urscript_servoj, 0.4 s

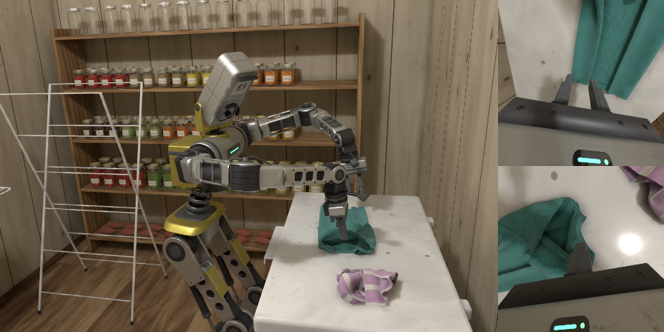R joints 99 34 -105 85 -88 73 -135, 542 -163 912, 17 4 -98, 9 -100 -2, 0. L joints 107 29 -109 86 -85 76 -26, 539 137 950, 20 3 -98, -97 -14 -21, 31. Torso joints 368. Base. Camera 724 -1401 1535, -35 89 -30, 93 36 -4
servoj([1.7361, 0.5945, -1.8347, 1.4812, -1.5304, 1.2739, -2.3492]) # right
rq_move(255) # right
servoj([1.8628, 0.4999, -1.8954, 1.4930, -1.4858, 1.3179, -0.4603]) # left
rq_move(183) # left
set_torso([0.368])
set_base([0.000, 0.000, 0.0000])

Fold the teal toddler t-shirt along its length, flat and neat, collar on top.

servoj([1.6882, 0.5562, -1.8821, 1.4232, -1.5524, 1.2104, -2.4154]) # right
servoj([1.8626, 0.4998, -1.8950, 1.4921, -1.4848, 1.3182, -0.4612]) # left
set_base([0.000, 0.000, -0.0003])
